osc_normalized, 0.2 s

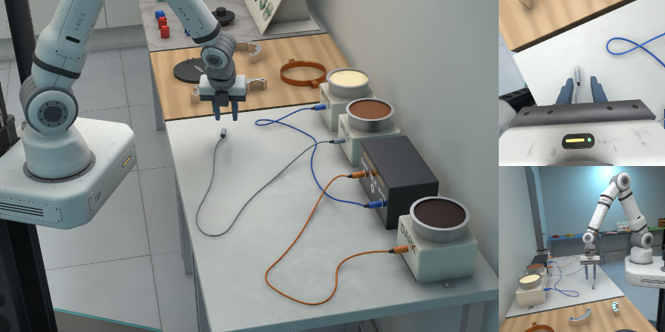R 359 315 66, -7 32 -95, 98 21 0, 33. Base. Camera 991 -1408 1074, -27 80 -54, 95 30 -3

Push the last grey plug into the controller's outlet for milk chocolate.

[-0.062, 0.005, -0.066, 0.001, 0.003, 0.016, 0.41, 0.000, 0.000, 0.000]
